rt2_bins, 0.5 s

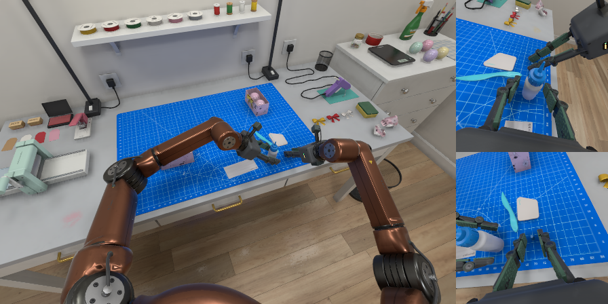R 842 30 779, 40 49 -77, 77 -63 0, 30. L 776 102 800, 51 -57 -64, -74 -67 0, 61. Camera 223 34 1488, 55 27 -79, 44 -90 0

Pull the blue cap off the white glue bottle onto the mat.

0 126 126 148 128 128 128 193 117 140 141 128 128 128 115
